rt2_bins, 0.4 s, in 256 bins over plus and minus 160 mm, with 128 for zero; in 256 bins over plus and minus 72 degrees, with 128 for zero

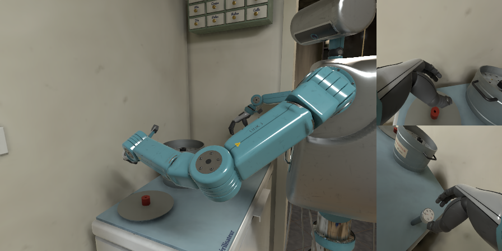R 517 -414 178, 0 1 -100, 87 49 0, 54, tips 15 12 124, 24 81 126, 6 81 126. L 617 269 209, 14 -75 -65, -98 -17 -1, 58, tips 15 -11 125, 21 -83 126, 4 -83 126. Base. Camera -12 837 504, 57 -80 -19, -81 -58 -4

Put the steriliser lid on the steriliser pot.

0 128 128 128 128 128 128 111 128 128 128 128 128 128 128 128 128 125 149 53 127 128 132 101 128 128 128 128 128 128 128 128 128 128 128 128
